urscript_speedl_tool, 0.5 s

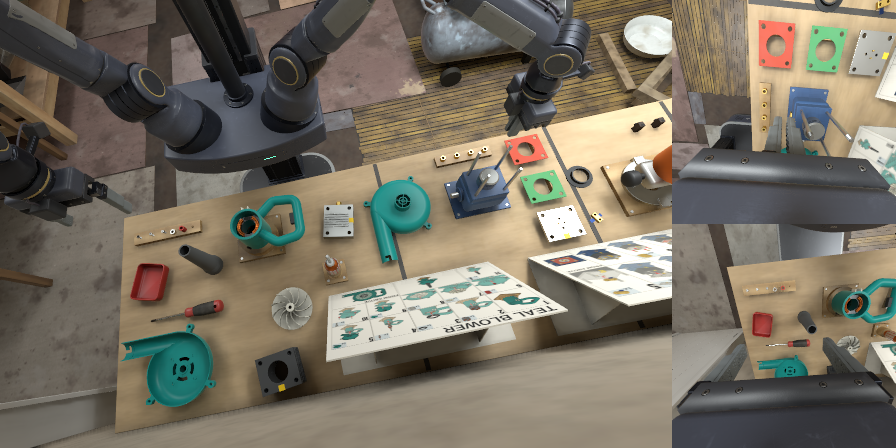R -521 549 242, 0 100 -1, 98 0 18, 110. L 338 696 475, 0 100 0, 18 0 -98, 6. Base. Camera 888, -10 93 34, 99 10 0

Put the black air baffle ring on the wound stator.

speedl(in_tool([0.000, -0.001, 0.000, 0.00, 0.00, 0.00]), a=5) # right
rq_move(0) # right
speedl(in_tool([0.012, 0.001, 0.000, 0.00, 0.00, 0.00]), a=5) # left
rq_move(236) # left
set_base([0.000, 0.001, 0.000])
